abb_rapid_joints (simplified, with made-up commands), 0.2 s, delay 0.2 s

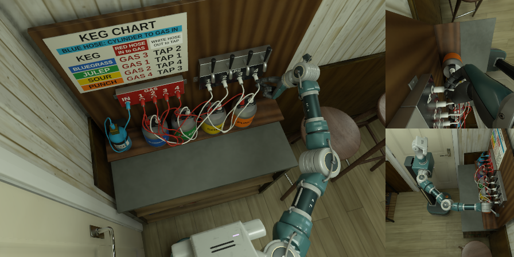R joints 82 41 -58 46 -88 87 -51, 731 -287 1123, 53 76 -39, -26 -29 -92, 1, tips 15 37 124, 23 54 125, 6 52 126, -9 40 61, -21 40 56. Torso joints 758. Base. Camera 112 59 2057, 42 -4 -91, -10 -100 0
MoveAbsJ [81.6,40.8,-58.0,45.8,-88.2,87.1,-50.7], v10, fine, tool0;
g_MoveTo 0.7;
Set_thumb [14.6,37.3,124.4];
Set_index [23.1,53.7,125.0];
Set_middle [6.4,52.3,126.0];
Set_ring [-9.5,40.1,61.2];
Set_little [-20.6,39.6,55.7];
Set_torso [758.3];
Set_base [0.0,0.0,0.0];

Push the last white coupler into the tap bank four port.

MoveAbsJ [82.5,39.3,-58.3,42.5,-88.6,87.3,-52.2], v80, fine, tool0;
g_MoveTo 0.4;
Set_thumb [15.7,46.9,121.6];
Set_index [22.5,50.9,123.9];
Set_middle [5.7,46.6,122.7];
Set_ring [-9.9,40.6,57.7];
Set_little [-20.9,40.6,52.3];
Set_base [-0.2,0.1,0.0];
